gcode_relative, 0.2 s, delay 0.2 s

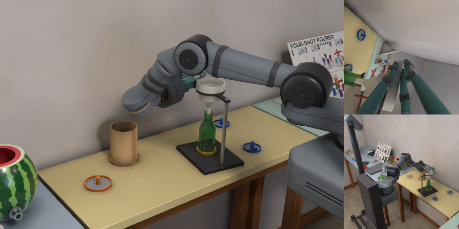R 687 -20 258, 26 -97 -1, 84 22 50, 22. Base. Camera -462 985 813, 72 -56 -41, -61 -79 3

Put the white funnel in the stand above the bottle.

G91 G1 X0.0 Y0.0 Z0.0 A0.0 B0.0 C0.0 S37.1
